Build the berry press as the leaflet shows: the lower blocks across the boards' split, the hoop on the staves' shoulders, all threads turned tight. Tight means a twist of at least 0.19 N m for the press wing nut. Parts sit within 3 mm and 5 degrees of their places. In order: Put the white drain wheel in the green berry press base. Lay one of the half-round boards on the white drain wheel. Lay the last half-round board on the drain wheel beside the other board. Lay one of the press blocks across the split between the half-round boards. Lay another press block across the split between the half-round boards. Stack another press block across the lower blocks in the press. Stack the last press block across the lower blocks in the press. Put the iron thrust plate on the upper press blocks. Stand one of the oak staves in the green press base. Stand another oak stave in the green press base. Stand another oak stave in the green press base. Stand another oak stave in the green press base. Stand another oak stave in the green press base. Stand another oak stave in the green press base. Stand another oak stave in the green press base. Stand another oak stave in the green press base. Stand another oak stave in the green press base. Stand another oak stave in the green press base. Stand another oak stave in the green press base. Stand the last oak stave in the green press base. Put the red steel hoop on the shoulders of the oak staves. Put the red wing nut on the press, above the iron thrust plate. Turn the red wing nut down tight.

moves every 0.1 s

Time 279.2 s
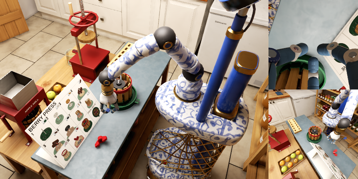C548 R475754440500600500410500543018t500482646i515508646m486508646e538641451

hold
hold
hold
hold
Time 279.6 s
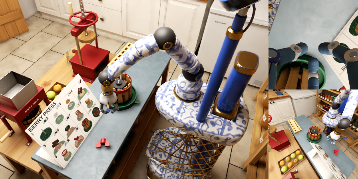C548 R475754440500600500410500543021t500481647i516509646m484509647e538641451

hold
R499502494505501498500t500497500i503502500m497502500
R498505486509504496500t500491500i508505500m492504500
R494511474509513495500t500486500i512507500m487507500
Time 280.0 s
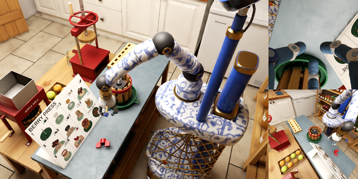C548 R474755436505600508412500548031t500476647i520512646m480512647e537644446

R491517467507522495500t500483500i515509500m485509500
R489521460505530496500t500482500i516509500m484509500
R488522456503536497500t500482500i517510500m483510500
R487522455501538499500t500482500i517510500m483510500
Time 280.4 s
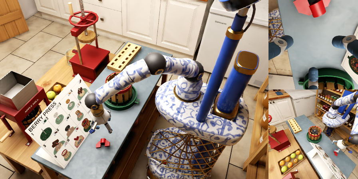C548 R470765418516598511444500583074t500454647i538522647m462522647e529660432

R487522457500537500500t500483500i516509500m484509500
R489521461499533501500
R490519466498527501500m494503499
R492517475498520501500
